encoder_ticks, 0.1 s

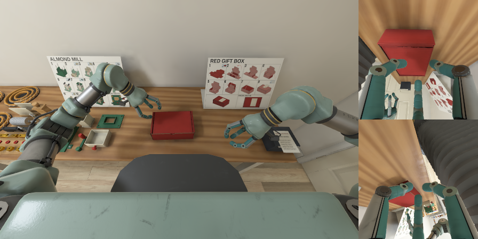R joints 50 71 -54 136 -109 87 85, 317 -218 160, -4 48 -88, -61 68 40, 23, tips 0 -21 145, 16 9 144, -16 9 144. L joints 53 40 -47 105 -130 106 52, 486 132 141, 2 -50 -87, 84 48 -25, 55, tips 0 36 146, 31 -18 147, -31 -18 146. Torso joints 412. Base. Head 0 55. Camera 97 -1 616, 57 0 -82, 0 -100 0
2616,2861,1437,3594,811,3037,3010,23,0,-21,145,16,9,144,-16,9,144,2651,2502,1512,3247,568,3253,2644,55,0,36,146,31,-18,147,-31,-18,146,412,0,0,2048,2047,2675

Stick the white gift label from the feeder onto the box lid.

2453,3090,1459,3496,1122,2794,2862,32,0,-24,146,21,12,146,-21,12,146,2651,2502,1512,3245,568,3252,2643,56,0,36,146,31,-18,147,-31,-18,146,412,0,0,2048,2047,2675
